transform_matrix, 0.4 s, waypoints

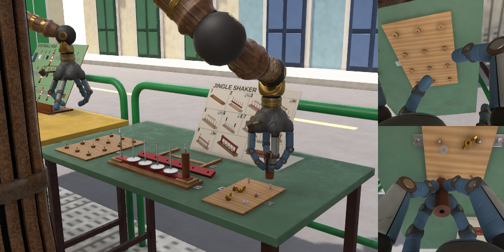R 537 -472 82, 0 0 -100, 71 70 0, 20, tips 0 -18 178, 19 0 179, 0 22 179, -20 -1 178. L 423 412 182, 0 0 -100, -57 82 0, 55, tips 0 38 168, 146 0 157, 0 -37 168, -146 0 157. Base. Camera -557 -1135 520, 72 65 -24, 67 -74 -2
right matrix: -0.702 0.713 -0.001 0.537 0.713 0.702 -0.004 -0.472 -0.002 -0.003 -1.000 0.082; gripper: 0.020; thumb: 0.000 -0.018 0.178; index: 0.019 0.000 0.179; middle: 0.000 0.022 0.179; ring: -0.020 -0.001 0.178
left matrix: -0.822 -0.569 0.000 0.423 -0.569 0.822 0.000 0.412 0.000 0.000 -1.000 0.182; gripper: 0.055; thumb: 0.000 0.038 0.168; index: 0.146 0.000 0.157; middle: 0.000 -0.037 0.168; ring: -0.146 0.000 0.157
base: 0.000 0.000 0.000

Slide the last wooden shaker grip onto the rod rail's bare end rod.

right matrix: -0.702 0.712 -0.003 0.521 0.712 0.702 -0.003 -0.393 0.000 -0.004 -1.000 0.110; gripper: 0.005; thumb: 0.000 -0.007 0.172; index: 0.001 0.000 0.169; middle: 0.000 0.004 0.169; ring: -0.003 0.000 0.169
left matrix: -0.822 -0.569 0.000 0.424 -0.569 0.822 -0.001 0.412 0.000 -0.001 -1.000 0.182; gripper: 0.056; index: 0.147 0.000 0.157
